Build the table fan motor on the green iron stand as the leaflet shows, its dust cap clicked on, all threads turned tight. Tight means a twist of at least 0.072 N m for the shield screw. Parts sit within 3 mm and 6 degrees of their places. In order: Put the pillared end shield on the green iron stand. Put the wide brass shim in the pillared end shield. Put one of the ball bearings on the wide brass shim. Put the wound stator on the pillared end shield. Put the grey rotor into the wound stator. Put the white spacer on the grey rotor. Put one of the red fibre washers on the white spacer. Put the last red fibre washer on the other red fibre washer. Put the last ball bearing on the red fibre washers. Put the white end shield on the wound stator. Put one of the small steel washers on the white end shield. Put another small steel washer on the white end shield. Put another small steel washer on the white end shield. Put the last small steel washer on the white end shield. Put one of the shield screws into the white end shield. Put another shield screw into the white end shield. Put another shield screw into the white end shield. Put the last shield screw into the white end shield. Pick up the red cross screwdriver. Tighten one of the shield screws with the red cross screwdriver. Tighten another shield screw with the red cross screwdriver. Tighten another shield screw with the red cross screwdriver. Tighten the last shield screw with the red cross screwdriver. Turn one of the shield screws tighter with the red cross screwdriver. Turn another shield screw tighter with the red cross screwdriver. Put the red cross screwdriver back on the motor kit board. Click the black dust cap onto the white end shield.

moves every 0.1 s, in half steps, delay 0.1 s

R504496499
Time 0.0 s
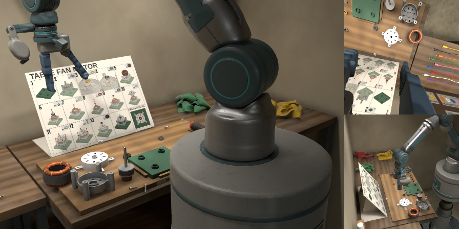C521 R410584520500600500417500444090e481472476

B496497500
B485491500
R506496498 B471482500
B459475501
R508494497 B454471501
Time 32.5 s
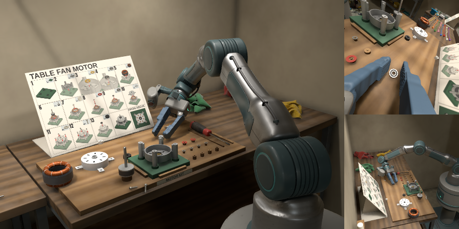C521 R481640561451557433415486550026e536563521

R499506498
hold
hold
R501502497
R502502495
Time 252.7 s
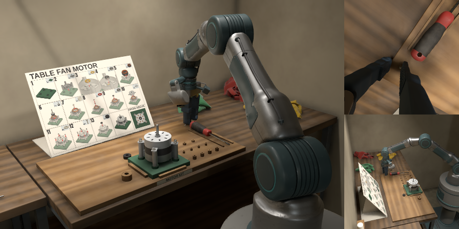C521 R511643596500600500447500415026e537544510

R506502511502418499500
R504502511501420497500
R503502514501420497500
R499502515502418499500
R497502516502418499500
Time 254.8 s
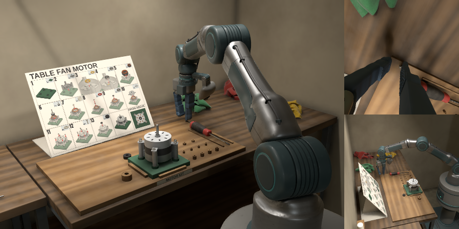C521 R511642604500600501569501427026e536551515

R500494500501568502500
R499494498501568502500
R501496497501568502500
R499496498502568499500
R500496500502568499500
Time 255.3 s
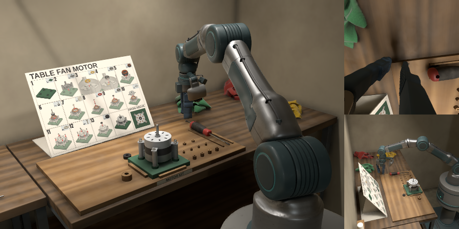C521 R511641605499600502515502401026e537550515

R500496500502568499500
R502494499503568501500
R502494499502568499500
R500494500500568500500
R500498500500568500500
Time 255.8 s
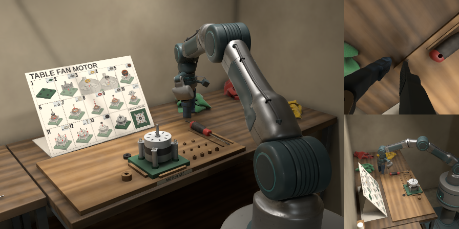C521 R511640605502600503457504410026e536550515

R502496499502568499500
R502494499502568499500
R499494498502570499500
R499496498502570499500
R501496497502568499500
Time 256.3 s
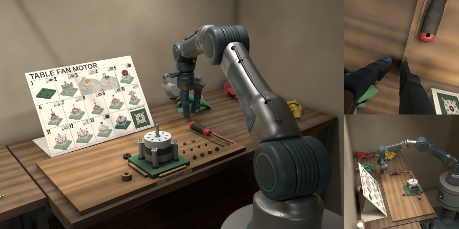C521 R511640606504600502413505451026e535552516

R502496499500568500500
R502498499500568500500
R499498498500568500500
R499496498502568499500
R499494498499568498500
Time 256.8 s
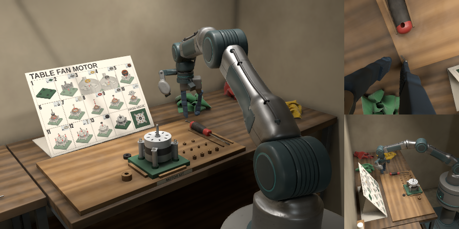C521 R511640607505600500401505514026e535555517

R501496497499568498500
R500498500500568500500
R500496500500568500500
R501496497500568500500
R499498498499568498500
